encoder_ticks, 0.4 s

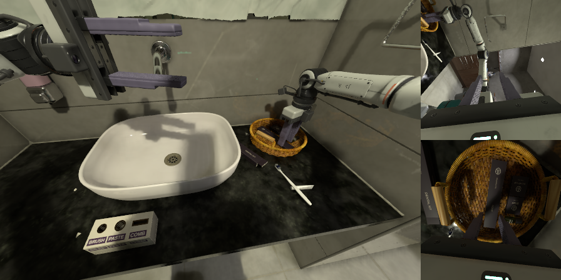R joints 104 37 -117 54 -70 82 -12, 599 -365 788, 0 0 -100, 42 -91 0, 46. L joints 101 54 -83 101 0 59 18, 378 30 1147, -28 -96 -1, 0 -1 100, 50. Torso joints 206. Base. Head -4 40. Camera 155 -6 1185, 76 -5 -64, -7 -100 0
3226,2465,718,2658,1249,2981,1910,46,3198,2665,1106,3198,2050,2719,2247,50,206,0,0,2048,2003,2504

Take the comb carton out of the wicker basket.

3213,2463,718,2655,1246,2968,1909,46,3198,2665,1106,3198,2050,2719,2247,50,206,0,0,2048,2005,2504
